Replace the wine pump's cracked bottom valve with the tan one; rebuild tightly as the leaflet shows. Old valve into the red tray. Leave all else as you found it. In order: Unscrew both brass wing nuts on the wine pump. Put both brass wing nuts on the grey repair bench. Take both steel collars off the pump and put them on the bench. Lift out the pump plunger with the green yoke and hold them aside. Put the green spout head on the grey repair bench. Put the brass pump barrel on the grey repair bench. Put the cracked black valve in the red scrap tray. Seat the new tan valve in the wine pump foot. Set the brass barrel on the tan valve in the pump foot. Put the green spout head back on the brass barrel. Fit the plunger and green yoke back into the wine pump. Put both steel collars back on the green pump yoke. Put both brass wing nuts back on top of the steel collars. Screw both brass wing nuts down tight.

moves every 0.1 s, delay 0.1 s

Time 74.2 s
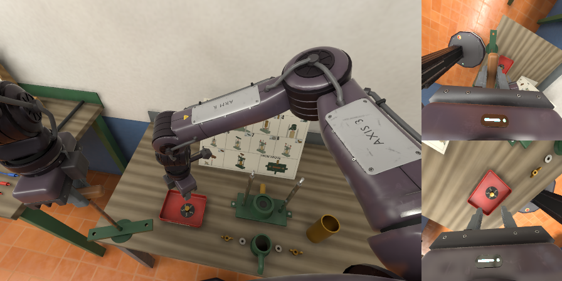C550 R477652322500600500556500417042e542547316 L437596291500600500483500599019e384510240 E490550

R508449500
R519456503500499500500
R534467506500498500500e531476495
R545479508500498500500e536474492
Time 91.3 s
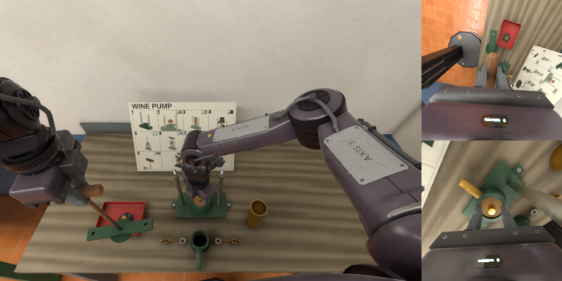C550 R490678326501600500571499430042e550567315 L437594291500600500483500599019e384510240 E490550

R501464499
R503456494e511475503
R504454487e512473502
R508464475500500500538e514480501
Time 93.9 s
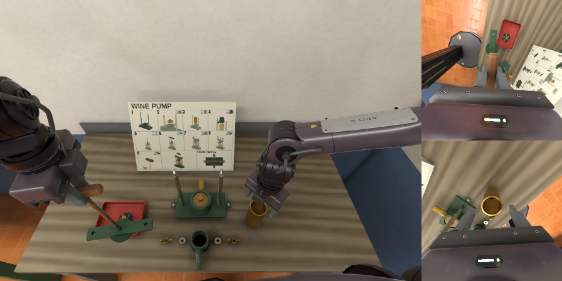C550 R537657312500600500571500430080e601551300 L437594291500600500483500599019e383510240 E490550

hold
R501505498
R501512498
R500518499
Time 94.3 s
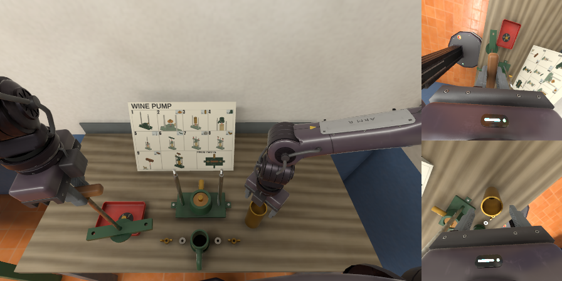C550 R537659312500600500571500430080e600552300 L437594291500600500483500599019e383510240 E490550

R500521499
R501518499
R501513499
R500506499
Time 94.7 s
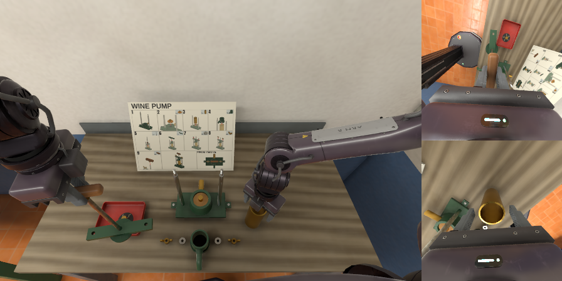C550 R537666312500600500571500430080e598556302 L437594291500600500483500599019e383510240 E490550

hold
hold
R501499499500501500460
R501499499500501500460
R500500499500500500460
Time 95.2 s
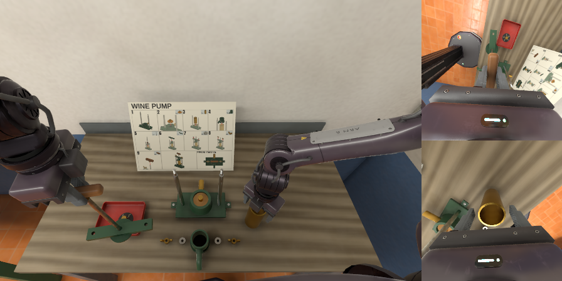C550 R537668312500600500571500429080e598557302 L437594291500600500483500599019e383510240 E490550

Re497497503
R500499499500500500460
R500499499501500500460
R501499499500500500490
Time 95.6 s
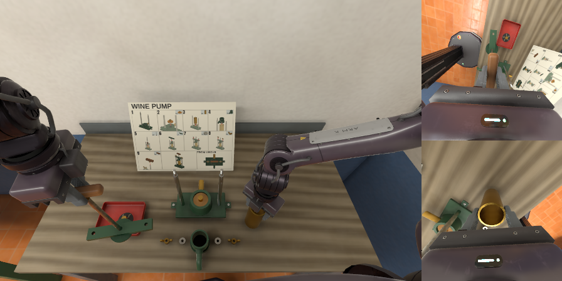C550 R537668312500600500571499429056e597556302 L437594291500600500483500599019e383510240 E490550

R501499499500500500490
R501499499500500500490
hold
hold
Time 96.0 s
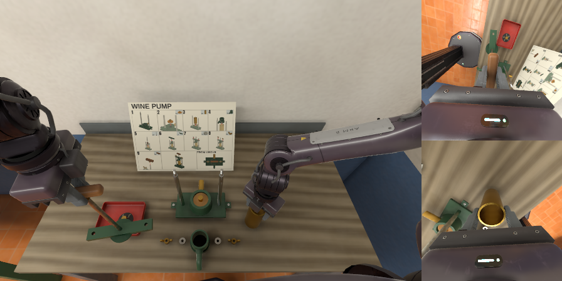C550 R537668312500600500571500429056e598556302 L437594291500600500483500599019e383510240 E490550

hold
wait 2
R500492499
R500483499
R498468499
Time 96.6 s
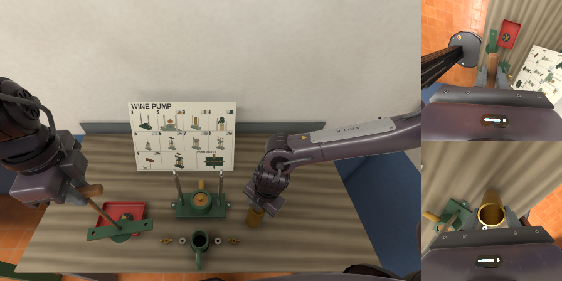C550 R537666311500600499571499429056e598556302 L437594291500600500483500599019e383510240 E490550

R495456498
R483456497
R471463495e479485514
R459476493e466489522
